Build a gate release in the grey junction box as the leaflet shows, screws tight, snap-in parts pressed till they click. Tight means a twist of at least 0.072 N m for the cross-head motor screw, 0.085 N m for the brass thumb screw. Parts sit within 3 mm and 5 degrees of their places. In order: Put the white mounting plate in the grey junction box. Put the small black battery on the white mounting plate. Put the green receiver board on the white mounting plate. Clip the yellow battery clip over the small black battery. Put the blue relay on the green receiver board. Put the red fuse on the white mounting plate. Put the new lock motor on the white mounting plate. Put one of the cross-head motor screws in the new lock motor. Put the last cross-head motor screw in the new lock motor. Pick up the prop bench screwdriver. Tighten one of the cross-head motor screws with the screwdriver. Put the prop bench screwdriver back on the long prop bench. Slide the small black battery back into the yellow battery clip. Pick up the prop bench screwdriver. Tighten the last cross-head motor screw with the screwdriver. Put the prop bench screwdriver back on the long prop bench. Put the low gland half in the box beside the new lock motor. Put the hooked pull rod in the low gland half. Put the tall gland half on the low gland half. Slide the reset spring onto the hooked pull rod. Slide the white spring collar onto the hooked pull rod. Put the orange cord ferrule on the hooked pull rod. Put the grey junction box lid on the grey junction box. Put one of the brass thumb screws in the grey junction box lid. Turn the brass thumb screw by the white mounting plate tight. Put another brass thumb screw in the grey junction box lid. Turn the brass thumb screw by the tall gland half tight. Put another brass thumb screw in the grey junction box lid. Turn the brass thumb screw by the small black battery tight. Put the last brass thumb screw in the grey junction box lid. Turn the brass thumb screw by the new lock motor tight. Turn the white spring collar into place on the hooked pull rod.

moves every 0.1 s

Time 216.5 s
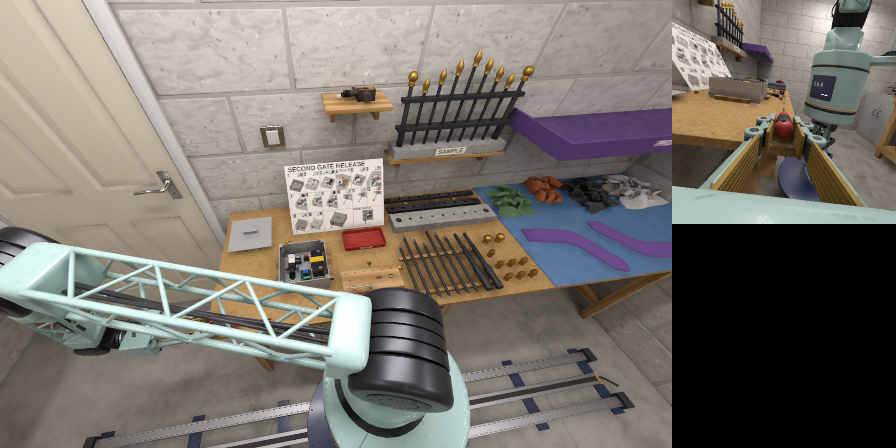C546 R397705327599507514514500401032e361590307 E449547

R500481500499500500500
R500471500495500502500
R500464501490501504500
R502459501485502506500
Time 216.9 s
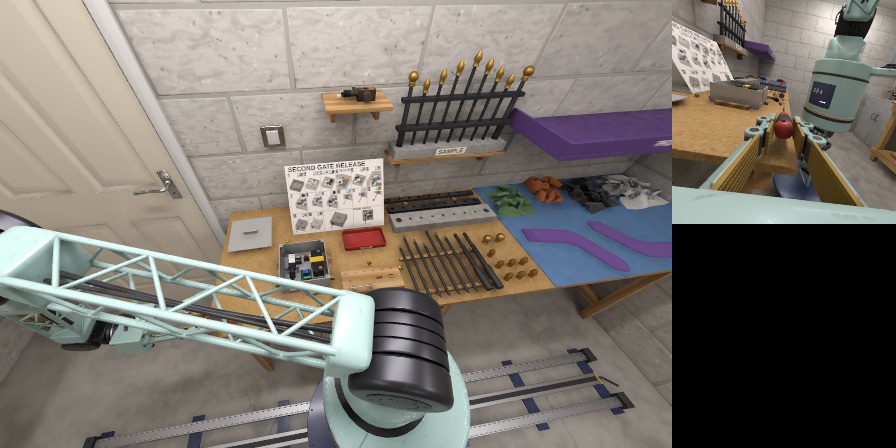C546 R397693327598511514515493401032e362576307 E449547

R502456502481502507500
R503455503479501508500
R504456504478501509500
R505458505477500510500
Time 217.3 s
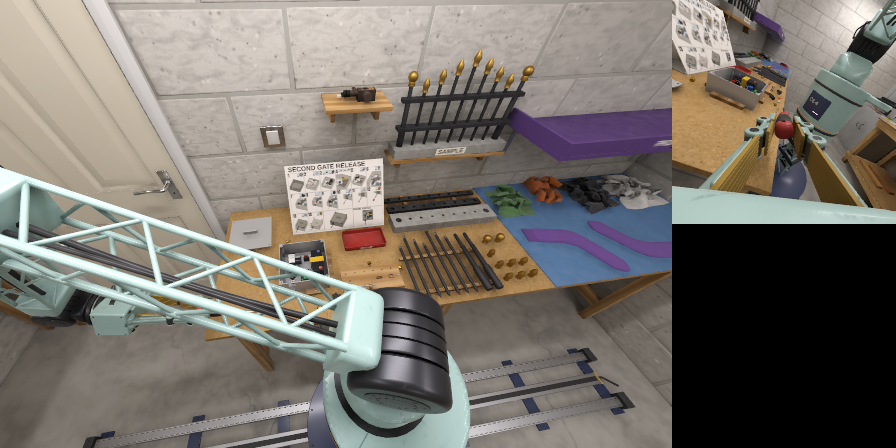C546 R399674328596528507517465408032e371546311 E449547

R506460506477498510500
R507462506478497510500
R507465506479496511500
R508468507479495512500
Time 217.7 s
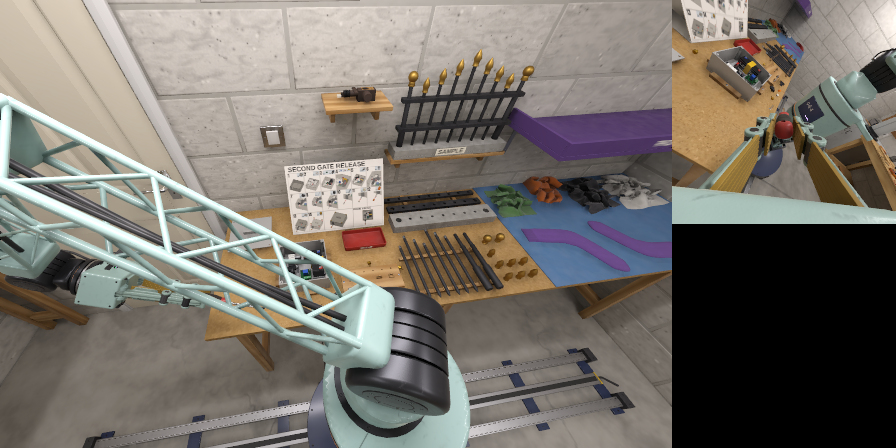C546 R402658330589545500530440425032e385519315 E449547

R509471507480495512500
R509473508481493512500
R510475509481492513500
R511477508482491514500
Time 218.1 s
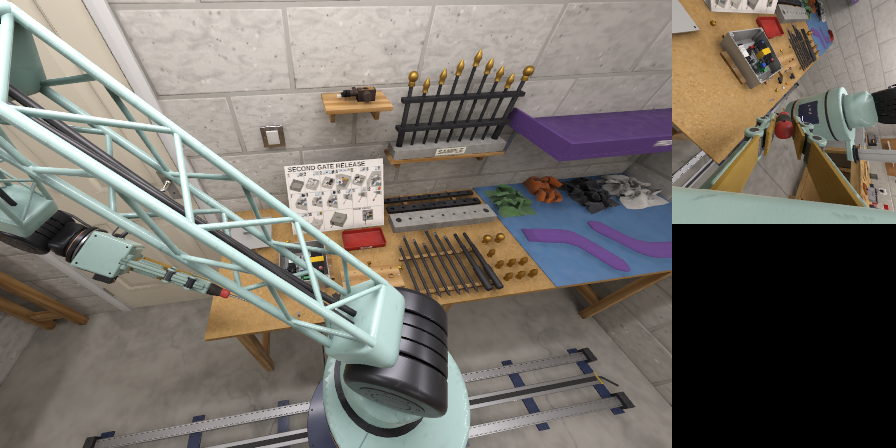C546 R405648333581559494547430446032e402497319 E449547

R511480509483490515500
R511482509485489515500
R511485509486488515500
R511487509486487515500
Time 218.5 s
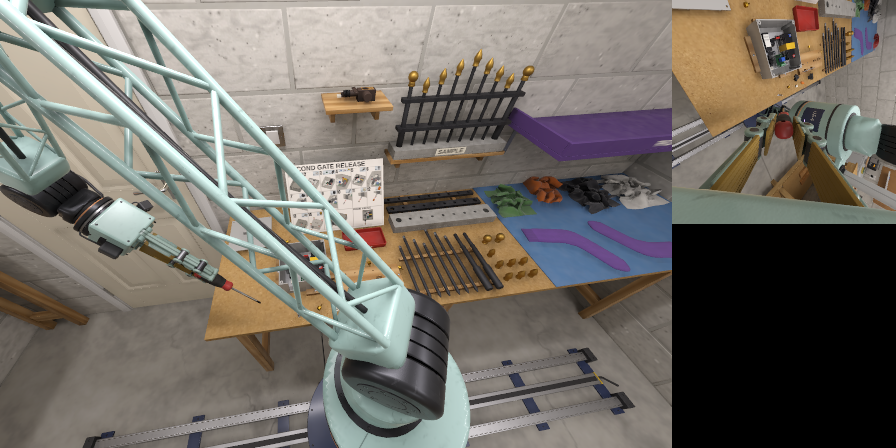C546 R411639337565575488572435477032e421480321 E449547

R511489509487486515500
R511491509489486516500
R511493509491485517500
R511494509493484517500
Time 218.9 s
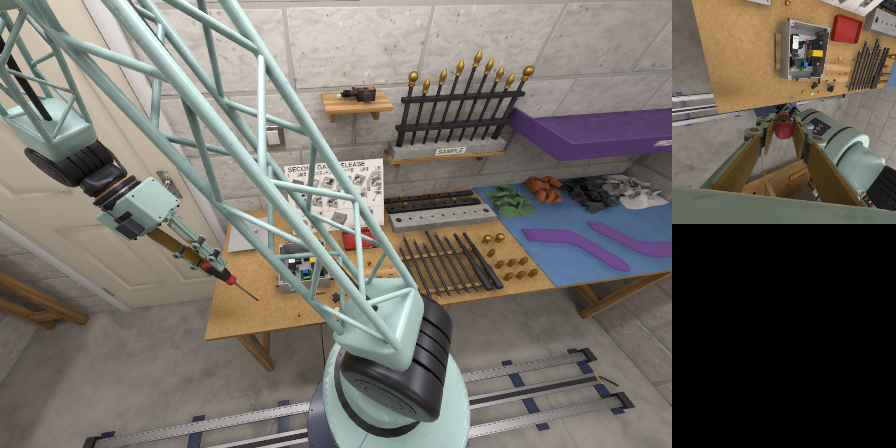C546 R416635341547587486588453506032e439467321 E449547

R510496509494483516500
R510498508495482516500
R509500507497482516500
R508501507499481516500
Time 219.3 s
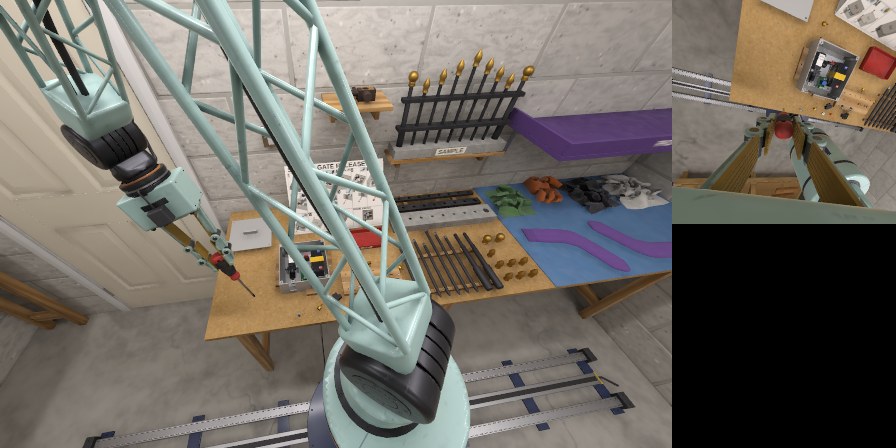C546 R421635345528595489591477534032e456458319 E449547

R507502506500481515500
R507503505502480514500
R506504505503480514500
R504504503504483512500
